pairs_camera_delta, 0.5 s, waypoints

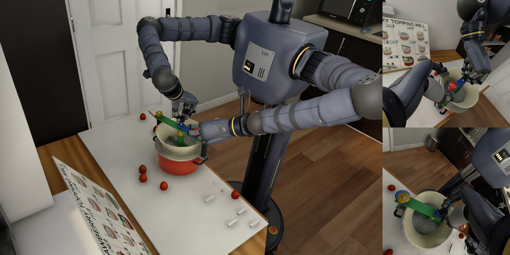R -34 -40 1062, -6 80 59, 69 -40 61, 17, tips 14 28 124, 23 61 126, 6 61 125, -10 42 56, -22 42 51. L 32 0 987, -36 4 93, 91 -20 36, 51, tips 15 -14 124, 24 -79 125, 7 -80 125, -10 -40 66, -21 -39 59. Camera 827, 6 -80 -59

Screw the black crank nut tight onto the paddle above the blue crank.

R: position x=-1 y=+10 z=+7 rotation rx=+0.0 ry=+0.0 rz=+0.0 grip=-15 thumb thumb_x=+0 thumb_y=+9 thumb_z=-2 index index_x=-1 index_y=-4 index_z=-1 middle middle_x=+0 middle_y=-4 middle_z=-1 ring ring_x=+0 ring_y=+0 ring_z=+0 little little_x=+0 little_y=+0 little_z=+0 | L: position x=+0 y=+0 z=+0 rotation rx=+0.0 ry=+0.1 rz=+0.1 grip=-1 thumb thumb_x=+0 thumb_y=+0 thumb_z=+0 index index_x=-1 index_y=+0 index_z=+0 ring ring_x=-1 ring_y=+0 ring_z=+0 little little_x=+0 little_y=-1 little_z=+0
